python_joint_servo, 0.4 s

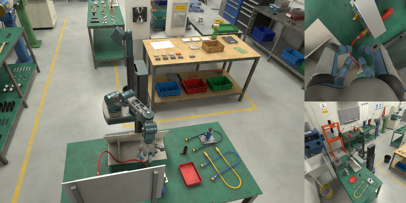R joints -84 -31 45 55 25 77 83, -85 639 145, 7 6 -100, 99 12 8, 32, tips 0 -25 158, 26 0 158, 0 26 158, -25 0 158. Torso joints 567. Base. Camera 79 1365 1271, -19 -73 -66, -98 22 4
arm.servo_j([-1.469, -0.542, 0.781, 0.966, 0.436, 1.352, 1.457])
arm.gripper.move(0.032)
arm.move_thumb(0.000, -0.025, 0.158)
arm.move_index(0.026, 0.000, 0.158)
arm.move_middle(0.000, 0.026, 0.158)
arm.move_ring(-0.025, 0.000, 0.158)
torso.move(0.567)
base.move(0.000, 0.000, 0.000)

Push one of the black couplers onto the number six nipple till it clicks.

arm.servo_j([-1.778, -0.192, 0.805, 0.886, 0.768, 1.377, 1.359])
arm.gripper.move(0.033)
arm.move_thumb(0.000, -0.026, 0.157)
arm.move_index(0.025, 0.000, 0.158)
arm.move_middle(0.000, 0.027, 0.158)
arm.move_ring(-0.026, 0.000, 0.158)
